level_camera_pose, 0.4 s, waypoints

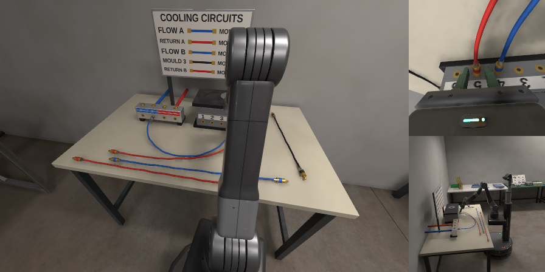R 199 507 687, 9 87 48, -98 0 18, 36. Base. Camera 571, 0 64 77, 100 0 0
R550627422509587548402500518036 B500500500

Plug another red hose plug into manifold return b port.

R539615412503587549400500506036
